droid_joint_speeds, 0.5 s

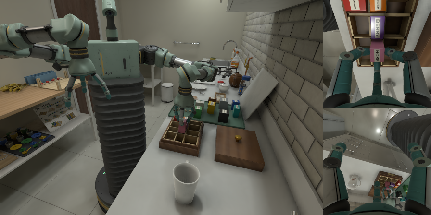R joints 108 33 -86 113 -112 119 86, 423 -122 283, 0 0 -100, -70 71 0, 142, tips 0 -82 146, 71 41 146, -71 41 146. L joints 70 55 -67 115 -143 128 98, 436 290 116, -2 2 -100, 7 100 2, 32, tips 0 26 146, 21 -12 146, -19 -10 146. Torso joints 462. Base. Camera 1082 -7 533, -86 25 -44, 27 96 1

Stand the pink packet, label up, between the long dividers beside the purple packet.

[0.00, 0.00, 0.00, 0.00, 0.00, 0.00, 0.00, 0.00, 0.000, 0.000, 0.000, 0.000, 0.000, 0.000, 0.000, 0.000, 0.000, -0.07, 0.00, 0.00, -0.01, -0.02, -0.06, 0.02, 0.88, 0.000, 0.000, 0.000, 0.000, 0.000, 0.000, 0.000, 0.000, 0.000, 0.000, 0.000, 0.000, 0.000]
